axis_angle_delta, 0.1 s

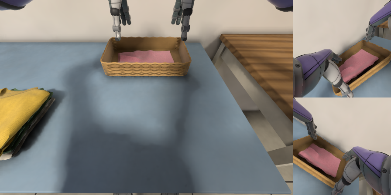R 580 -99 192, 0 5 -100, 100 4 1, 96, tips 15 -12 123, 21 106 124, 4 106 126, -13 107 122. L 580 72 191, -1 -9 -100, -99 11 0, 96, tips 15 12 123, 21 -105 124, 4 -106 125, -13 -107 121. Base. Head 0 52. Camera 206 0 326, 62 0 -79, 0 -100 0

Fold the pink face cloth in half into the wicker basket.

right position: -1.4 0.0 0.8; rotation: -0.21 0.92 0.32 0.2; thumb: 0.0 0.1 0.0; index: 0.0 0.0 0.0; middle: 0.0 0.0 0.0; ring: 0.0 0.0 0.0
left position: -1.5 0.0 0.8; rotation: 0.08 0.90 -0.43 0.2; thumb: 0.0 0.0 0.0; index: 0.0 0.0 0.0; middle: 0.0 -0.1 0.0; ring: 0.0 0.0 0.0
base: 0.0 0.0 0.0
